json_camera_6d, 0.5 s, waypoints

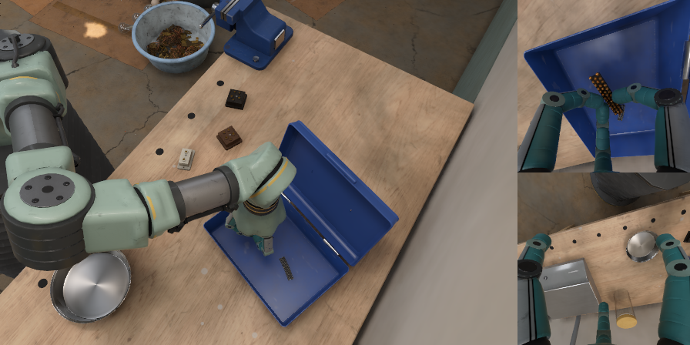R -499 123 489, -1 45 89, 98 -17 10, 142, tips 0 -82 147, 71 41 147, -71 41 147. L -5 120 801, -5 50 86, 60 -68 43, 9, tips 0 21 133, 6 -6 133, -7 -6 132. Camera 824, 1 -45 -89
{"right": {"position": [-0.499, 0.123, 0.489], "rotation": [-0.200, -0.876, 0.438, 0.980, -0.174, 0.099], "gripper": 0.142, "thumb": [0.000, -0.082, 0.147], "index": [0.071, 0.041, 0.147], "middle": [-0.071, 0.041, 0.147]}, "left": {"position": [-0.005, 0.120, 0.801], "rotation": [-0.799, -0.541, 0.264, 0.599, -0.676, 0.429], "gripper": 0.009, "thumb": [0.000, 0.021, 0.133], "index": [0.006, -0.006, 0.133], "middle": [-0.007, -0.006, 0.132]}}

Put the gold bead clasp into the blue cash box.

{"right": {"position": [-0.498, 0.124, 0.489], "rotation": [-0.201, -0.876, 0.438, 0.980, -0.175, 0.100], "gripper": 0.142, "thumb": [0.000, -0.082, 0.147], "index": [0.071, 0.041, 0.147], "middle": [-0.071, 0.041, 0.147]}, "left": {"position": [-0.006, 0.142, 0.843], "rotation": [-0.794, -0.544, 0.271, 0.605, -0.671, 0.428], "gripper": 0.000, "thumb": [0.000, 0.016, 0.130], "index": [0.003, -0.001, 0.129], "middle": [-0.004, -0.003, 0.129]}}
